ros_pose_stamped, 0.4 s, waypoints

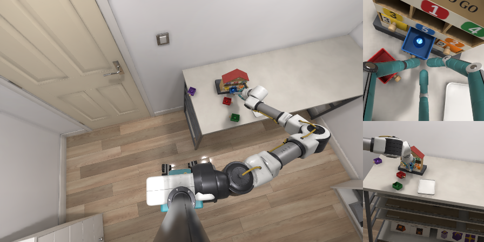R 625 -504 92, 52 2 -85, -7 -100 -7, 13, tips 0 -13 200, 11 6 199, -10 7 199. Base. Camera 31 -17 1154, 36 -3 -93, -9 -100 -1
pose: {position: {x: 0.6252, y: -0.5043, z: 0.0925}, orientation: {x: -0.961, y: 0.043, z: -0.272, w: 0.023}}
gripper: {position: 0.0130}
thumb: {thumb_x: 0.0000, thumb_y: -0.0134, thumb_z: 0.1999}
index: {index_x: 0.0110, index_y: 0.0065, index_z: 0.1994}
middle: {middle_x: -0.0105, middle_y: 0.0068, middle_z: 0.1993}
base: {forward: 0.0000, left: 0.0000, turn_left: 0.000}

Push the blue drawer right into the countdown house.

pose: {position: {x: 0.6196, y: -0.4970, z: 0.0655}, orientation: {x: -0.948, y: 0.106, z: -0.297, w: 0.042}}
gripper: {position: 0.0132}
thumb: {thumb_x: 0.0000, thumb_y: -0.0127, thumb_z: 0.1999}
index: {index_x: 0.0115, index_y: 0.0061, index_z: 0.1994}
middle: {middle_x: -0.0102, middle_y: 0.0076, middle_z: 0.1993}
base: {forward: 0.0001, left: -0.0001, turn_left: 0.000}
